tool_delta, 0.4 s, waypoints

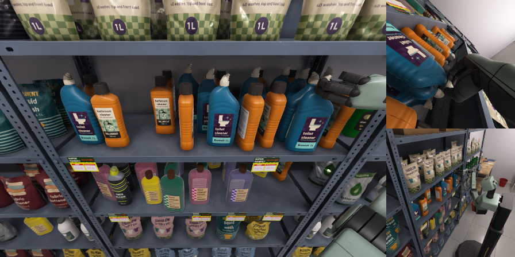R 405 127 458, -25 -5 97, -97 0 -25, 21, tips 20 38 148, 30 82 150, 8 75 150, -13 51 67. Base. Head 0 31. Camera 1513, 0 52 85, 100 0 0

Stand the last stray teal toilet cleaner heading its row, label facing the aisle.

R504498500500501500517t500490500i500509499m501512499r500498506 B500500500
